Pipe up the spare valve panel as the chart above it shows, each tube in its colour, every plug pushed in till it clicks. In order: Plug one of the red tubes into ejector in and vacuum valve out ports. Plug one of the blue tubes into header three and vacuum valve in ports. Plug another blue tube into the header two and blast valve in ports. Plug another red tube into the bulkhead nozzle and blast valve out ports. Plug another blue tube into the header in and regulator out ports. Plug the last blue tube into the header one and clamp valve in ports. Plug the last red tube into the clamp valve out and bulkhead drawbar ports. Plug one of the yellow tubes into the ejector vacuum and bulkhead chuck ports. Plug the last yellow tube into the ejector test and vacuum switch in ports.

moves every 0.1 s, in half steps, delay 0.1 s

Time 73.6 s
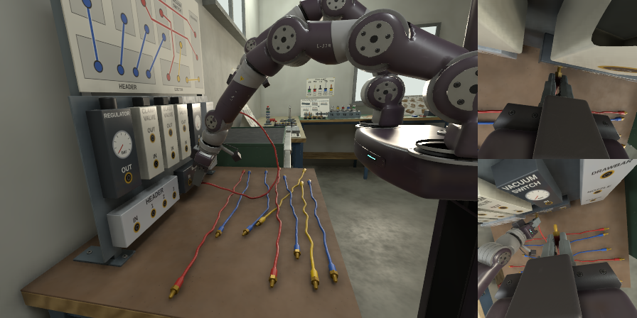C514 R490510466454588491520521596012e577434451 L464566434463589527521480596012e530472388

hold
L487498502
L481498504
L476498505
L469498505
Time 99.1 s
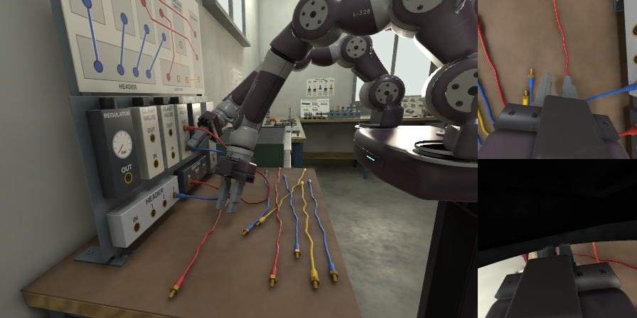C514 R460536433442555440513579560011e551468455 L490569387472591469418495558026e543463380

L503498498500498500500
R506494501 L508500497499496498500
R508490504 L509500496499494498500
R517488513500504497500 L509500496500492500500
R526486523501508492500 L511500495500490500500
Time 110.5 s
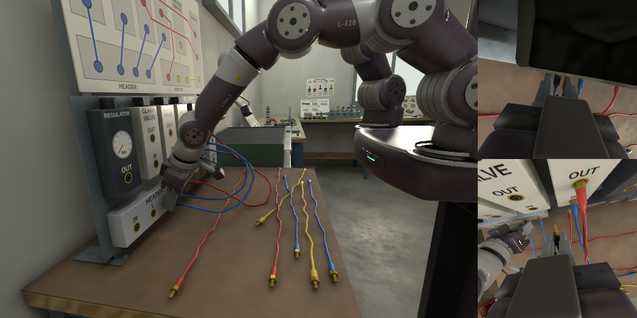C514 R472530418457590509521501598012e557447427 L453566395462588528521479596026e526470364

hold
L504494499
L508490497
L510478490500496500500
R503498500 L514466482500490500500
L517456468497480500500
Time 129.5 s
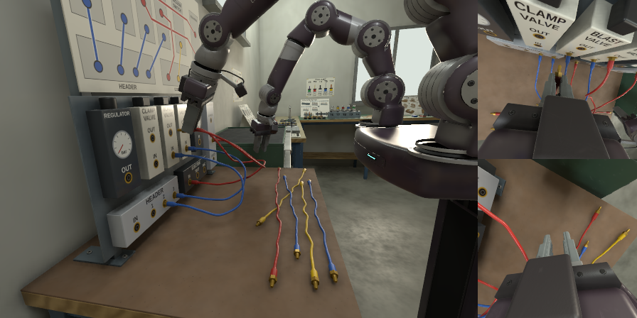C514 R522556484484593534593502537025e568446452 L468518399461588527521480596012e550437362

R527530490505516506500
R514514495502508503500
hold
hold
hold
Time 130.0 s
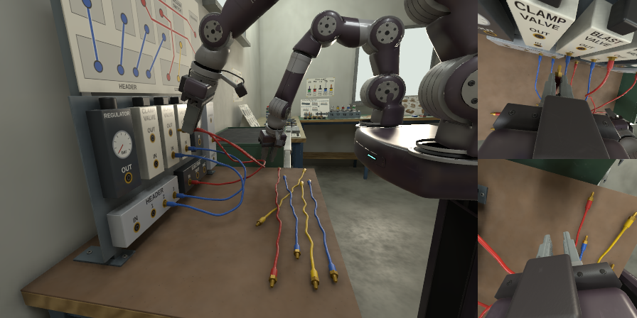C514 R526562482484591539596505527025e570450451 L468518399461588527521480596012e550437362

hold
L498502514
L491506531
L488510541
L487508544
L487506537
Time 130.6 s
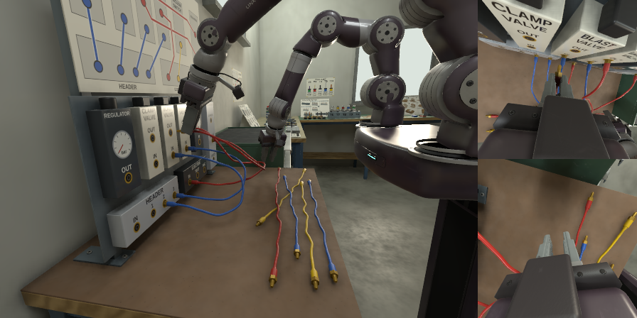C514 R526562482484591539596505527025e570450451 L466520405462589526521480596012e546440366

L487504527
L486502518
L485500511
L484498505
L482498503
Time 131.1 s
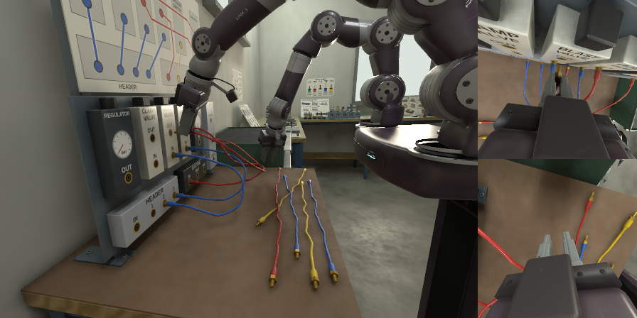C514 R526562482484591539596505527025e570450451 L462521411462588527521480596012e542444369

L482498503
L484498502
L484498502
R502500499 L478498504501500502500
L472498503
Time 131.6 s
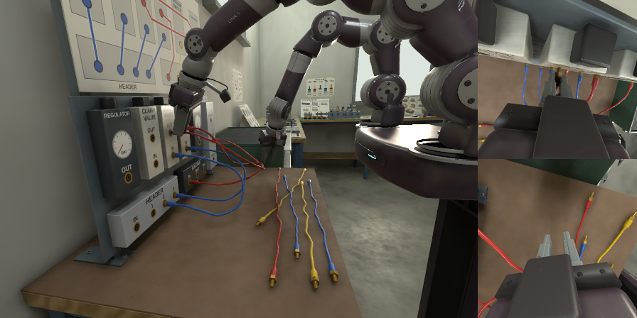C514 R527562482484591539596506527025e570450451 L458521412463589527521480596012e538447370

L471498504
L463500507
L457500506
L462500505
L466500505
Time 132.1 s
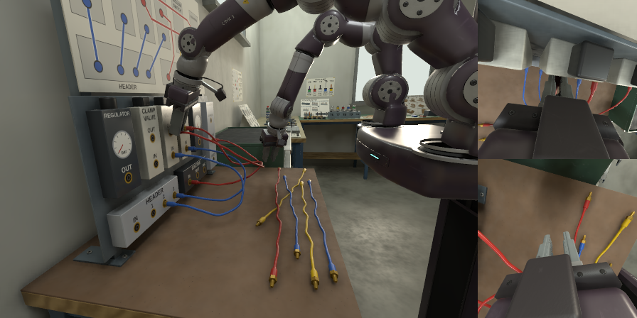C514 R528562482483591539596506527025e570450451 L456521413465590527521480596012e535450371

L475500503
L486500501
L497500500
L508500497
L508500497
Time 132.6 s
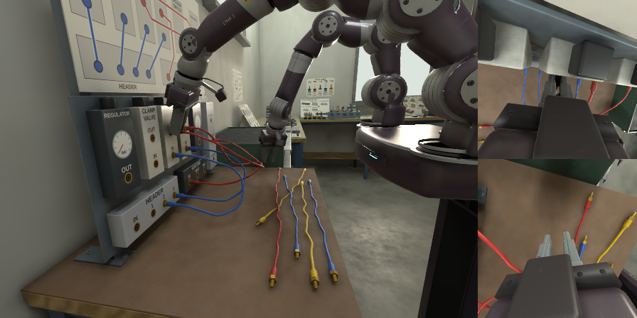C514 R526562482484591539596505527025e570450451 L456521413462589527521480596012e538447370

hold
L508500497
hold
L503496498500500500500
hold
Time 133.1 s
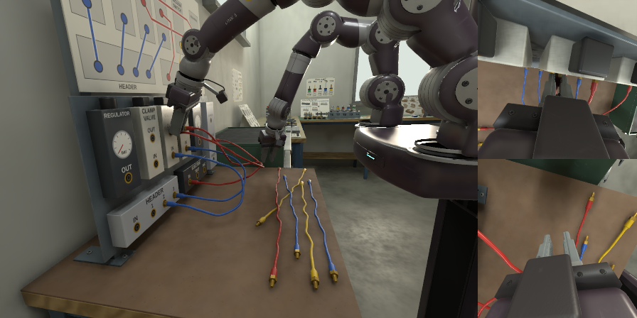C514 R526562482484591539596505527025e570450451 L456521413461588527521480596012e539447370

hold
hold
L503498498
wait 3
L503498498500500500513
R503498498500502500500
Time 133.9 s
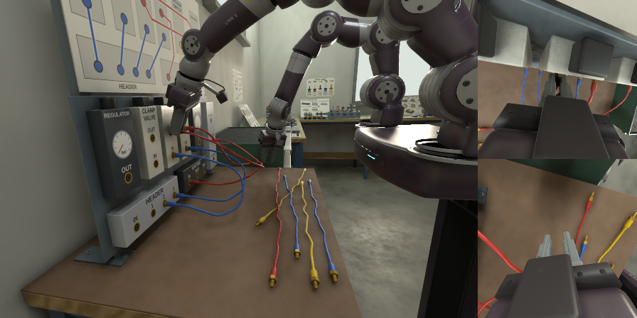C514 R526562482484591539596505527025e570450451 L456521413461588527521480596025e539447370

hold
R508502497500504500500 L505494496
R512504496502508499500 L511490495499500498500
R515504494502510499500 L521484488499496498500
R517504493500508500500 L529482479499488498500
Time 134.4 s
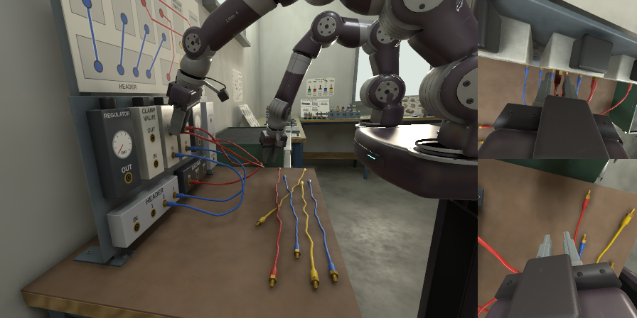C514 R528563481487591540597505522025e570451450 L458520412462588526520480596025e541445369

R520504493500508500500 L546486464499476498500
R520506493502510499500 L563496454496464498500
R520506493502510499500 L578510444494454495500
R515506494502510499500 L584526439494448495500
R515506494500510497500 L585540436492444496500
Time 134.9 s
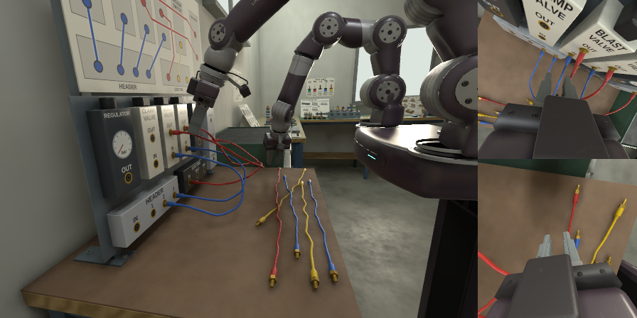C514 R533565480492590542599503512025e571452449 L477522397457590507481484597025e554436366

R517506493500510497500 L586548435491442494500
R518506494502510499500 L589554436493442493500
R518506494502510499500 L592562436493442493500
R518506494500510500500 L590568437491444494500
R517506493500510500500 L589574436491444494500
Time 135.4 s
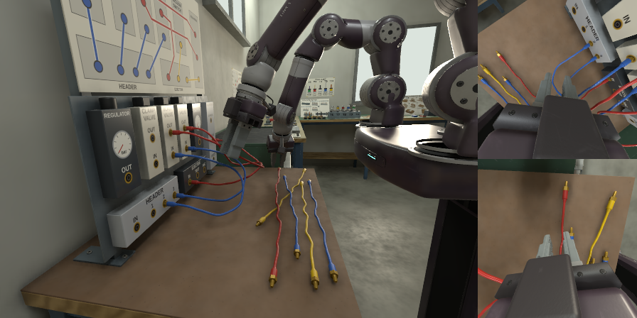C514 R537567478497590543600502503025e570453448 L500538380465591479435492575025e562436365

R517506493502510499500 L589580438494444495500
R517506493502510499500 L587582442494446495500
R518506494500508497500 L583586445494448495500
R518506494500508497500 L580588447494452495500
R517504493502508499500 L572580453495458496500
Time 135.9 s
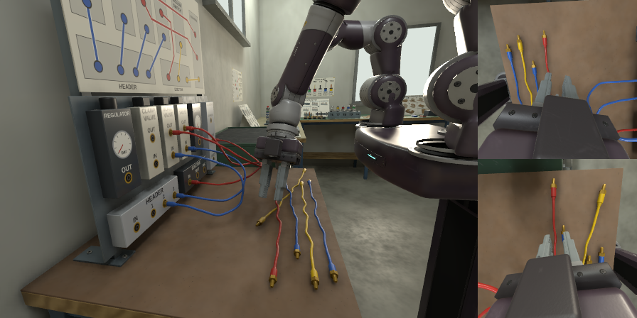C514 R542569477502590544600500495025e570455447 L521561365483591461407499538025e559446369

R515504494500508500500 L562568460496464498500
R510502497500506500500 L544548473496474498500
R508500497500504500500 L528530484499484498500
L514512492500492500500
hold
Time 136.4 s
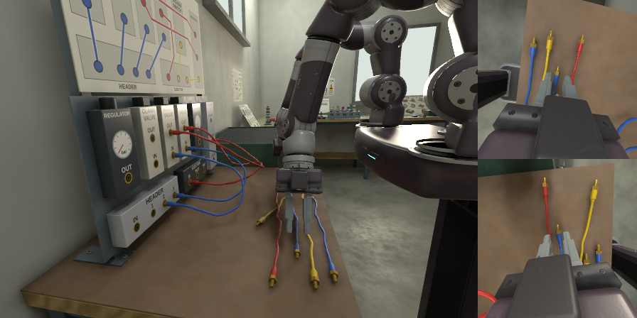C514 R543570476504590544600500491025e570455446 L530570360491590457402500521025e556454371

hold
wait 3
L501500502
hold
L503498500
hold
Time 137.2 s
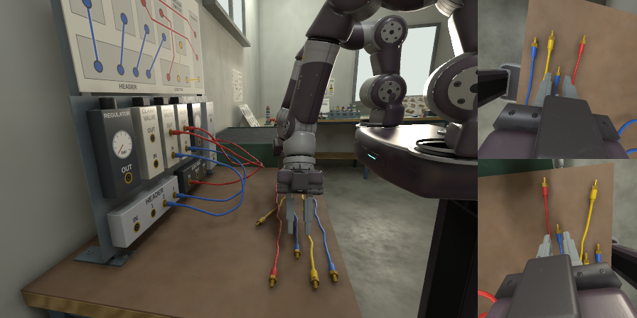C514 R543570476504590544600500491025e570455446 L530570360491590457402500521025e556454371

hold
R504510499500502500500 L500506500
R507520500 L500516500
R510530500500502500500 L497526500
R507532500500502500500 L497530500
R507526500 L499528498
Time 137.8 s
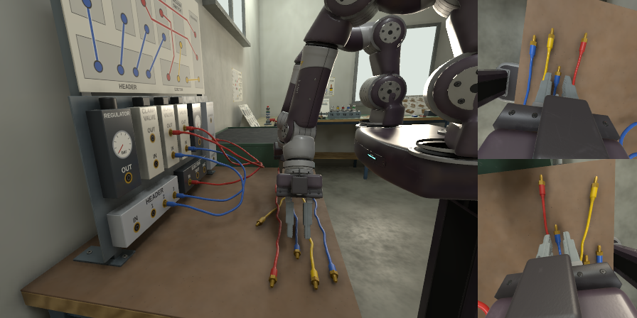C514 R545576476505590544599500489025e568460447 L529575360491590457402500521025e553458372

R506514498 L502522499
R506510498 L504518499
R503510498 L503514500
R502510499 L502508499
R500506500 L500506500
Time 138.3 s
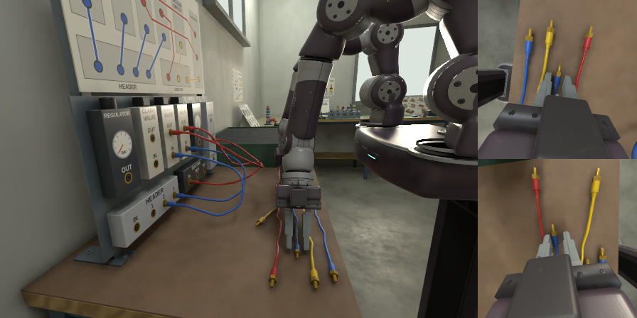C514 R545580476505590544599500489025e567463447 L529580360491590457402500521025e552462373

R502502499
hold
hold
R502502499500500500475 L500502500502502499475
hold
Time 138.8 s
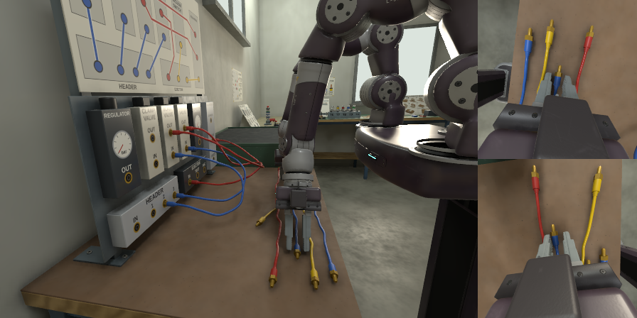C514 R545580476504590544599501489025e567464447 L529580360491590457402501521020e552462373

hold
hold
R502498499 L503500498
R502492499 L503494500
R497474492500498500500 L500480500500502500500
R490454483498494501500 L493460500502506499500
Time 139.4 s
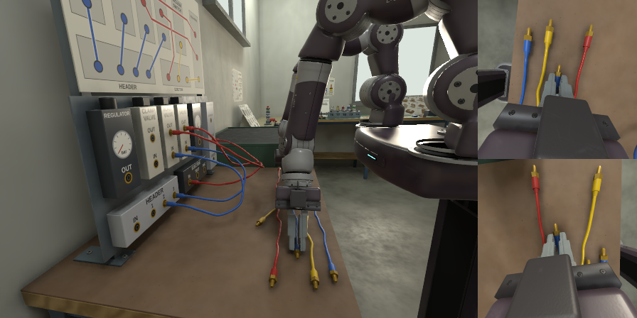C514 R545578476504590544599500490012e568462446 L529579361491590457402501522011e552461373

R479436471497488502500 L480442497502514496500
R465420459496480505500 L463430493501524492500
R454408450495474506500 L447422489502534489500
R447404444495470506500 L438418486505540486500
R444404439493468507500 L432422485506544488500
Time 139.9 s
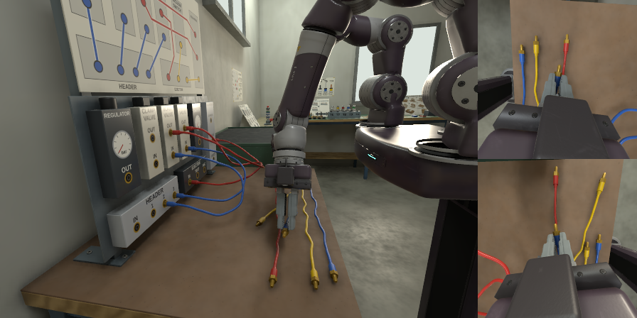C514 R535557465491591540599505509012e576445440 L518560359489592463411507545011e554446365

R439406436493466507500 L428430486506546491500
R435412431491464509500 L426444487508546494500
R432418426491460509500 L423456486512548496500
R427424422491458511500 L423466486513548498500
R424430419491456511500 L425478488513548501500
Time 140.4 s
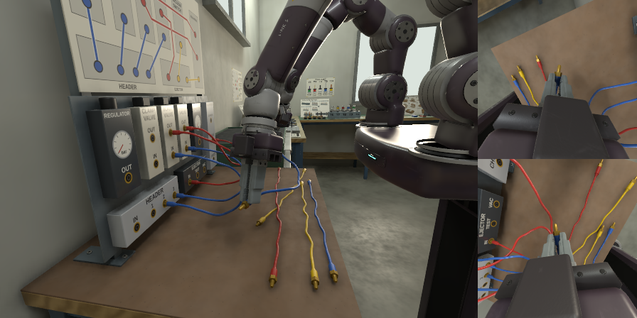C514 R519536448474592530592513538012e584434436 L500548356483596477435506576011e552439357

R422438413491454511500 L423490489514550505500
R420446410489452513500 L423500489515550507500
R416458405489450513500 L423512489515548511500
R414470402488448514500 L426524490515548514500
R416486401488448514500 L429536490515546517500
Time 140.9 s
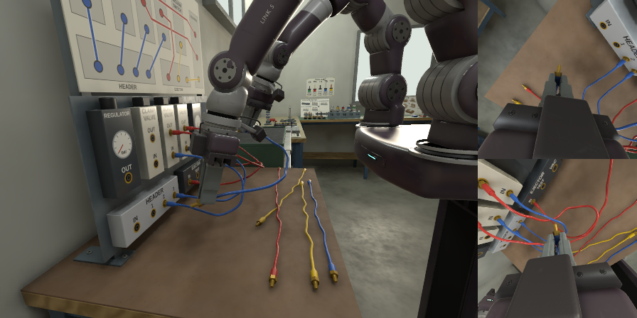C514 R498522425457590508566526570012e579432432 L479548354473596500474492596011e541443349

R417502402488448514500 L429546490512546521500
R422514406489450515500 L434552491512544521500
R432520416491456514500 L444550494511538519500
R448520434491464511500 L457540499509530516500
R466514456493476507500 L473526500505520511500
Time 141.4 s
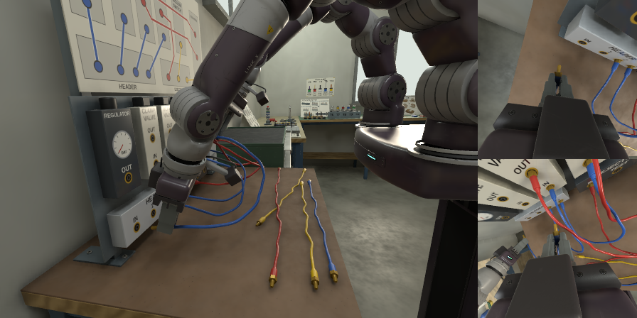C514 R478525401450584480528538588012e564441427 L461560351463590524513480597012e531460341

R484504477496486505500 L490512503503510508500
R497500492 L500504503
R502500499 L504500502500502500500
L504498502
hold
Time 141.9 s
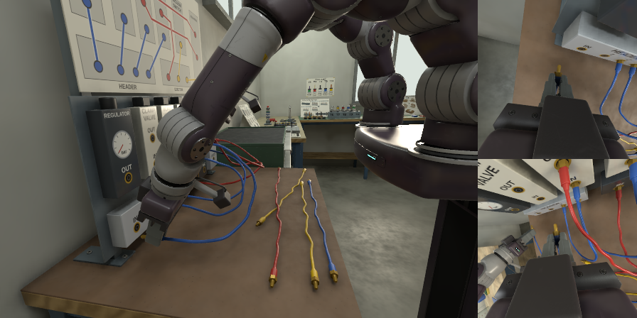C514 R474526396450582474519540589012e562444427 L458563351461588528521478595012e530464340

R501498502
hold
hold
R506498505 L505498504
R505498506
L504498505
